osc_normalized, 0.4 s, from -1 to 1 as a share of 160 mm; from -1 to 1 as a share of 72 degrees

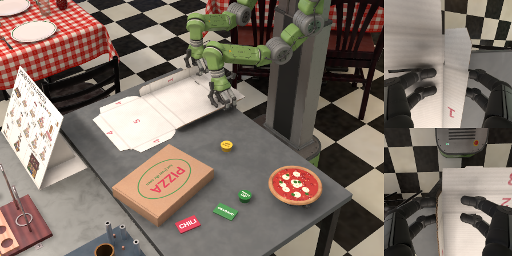R 424 -133 24, 1 0 -100, 0 100 0, 40, tips 18 -26 129, 18 30 131, -18 30 131, -18 -27 130. L 489 152 8, 1 30 -95, 1 95 30, 41, tips 18 29 130, 18 -28 129, -18 -28 129, -18 29 130. Base. Camera 1530 1422 1241, -44 -64 -63, -81 59 -3

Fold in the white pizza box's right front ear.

[0.044, 0.293, -0.001, 0.002, 0.003, -0.279, 0.31, 0.000, -0.022, 0.008, 0.000, 0.000, 0.000, 0.000, 0.000, 0.000, 0.000, -0.017, 0.001, -0.003, 0.000, 0.002, 0.000, 0.000, 0.000, 0.07, 0.000, 0.000, 0.000, 0.000, -0.008, 0.007, 0.000, -0.003, 0.008, 0.000, 0.007, 0.001, 0.000, 0.000, 0.000]
